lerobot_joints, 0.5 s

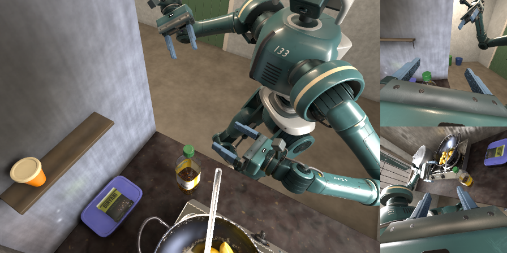R joints 64 29 -25 110 -75 91 18, 395 -47 473, -6 85 -53, 83 -26 -50, 64. L joints -45 50 39 140 -47 37 -78, 332 224 357, 59 -81 -2, -80 -57 -19, 110. Torso joints 414. Camera 544 565 896, -17 -59 -79, -97 26 2
{"right_j1.pos": 63.6, "right_j2.pos": 28.6, "right_j3.pos": -24.9, "right_j4.pos": 110.3, "right_j5.pos": -74.8, "right_j6.pos": 90.8, "right_j7.pos": 17.8, "right_grip.pos": 58, "left_j1.pos": -44.9, "left_j2.pos": 49.7, "left_j3.pos": 39.5, "left_j4.pos": 140.3, "left_j5.pos": -46.7, "left_j6.pos": 37.2, "left_j7.pos": -78.0, "left_grip.pos": 100, "t1.pos": 413.6}

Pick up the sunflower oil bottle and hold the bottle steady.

{"right_j1.pos": 73.2, "right_j2.pos": 24.2, "right_j3.pos": -35.4, "right_j4.pos": 105.7, "right_j5.pos": -80.0, "right_j6.pos": 93.5, "right_j7.pos": 40.5, "right_grip.pos": 58, "left_j1.pos": -49.8, "left_j2.pos": 36.2, "left_j3.pos": 17.3, "left_j4.pos": 140.1, "left_j5.pos": -54.7, "left_j6.pos": 35.2, "left_j7.pos": -95.6, "left_grip.pos": 100, "t1.pos": 412.5}
